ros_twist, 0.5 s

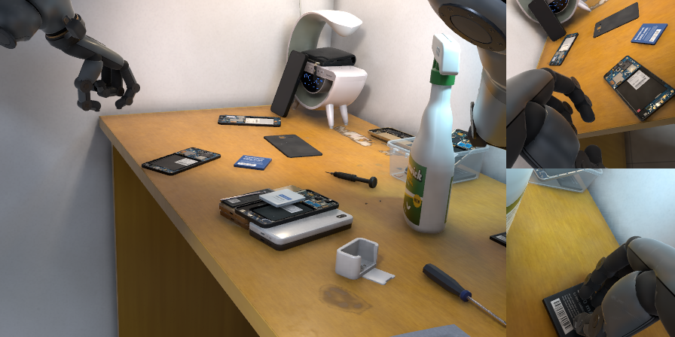R 602 -410 22, 4 0 -100, 98 18 4, 16, tips 17 30 124, 25 63 125, 6 63 125, -13 40 66. L 441 259 101, 0 0 -100, -100 9 0, 14, tips 17 -25 108, 26 -68 109, 6 -44 75, -13 -41 67. Base. Camera -295 -581 377, 77 55 -32, 59 -81 4

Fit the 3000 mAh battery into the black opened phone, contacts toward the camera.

right_twist: {linear: {x: -0.093, y: 0.026, z: 0.001}, angular: {x: -0.01, y: 0.05, z: -0.09}}
right_gripper: {position: 0.020}
right_thumb: {thumb_x: 0.000, thumb_y: 0.000, thumb_z: 0.000}
right_index: {index_x: 0.000, index_y: 0.000, index_z: 0.000}
right_middle: {middle_x: 0.000, middle_y: 0.000, middle_z: 0.000}
right_ring: {ring_x: 0.000, ring_y: 0.000, ring_z: 0.000}
left_twist: {linear: {x: 0.000, y: 0.000, z: 0.000}, angular: {x: 0.00, y: 0.00, z: 0.00}}
left_gripper: {position: 0.014}
left_thumb: {thumb_x: 0.000, thumb_y: 0.000, thumb_z: 0.000}
left_index: {index_x: 0.000, index_y: 0.000, index_z: 0.000}
left_middle: {middle_x: 0.000, middle_y: 0.000, middle_z: 0.000}
left_ring: {ring_x: 0.000, ring_y: 0.000, ring_z: 0.000}
cmd_vel: {linear: {x: 0.000, y: 0.000}, angular: {z: 0.000}}
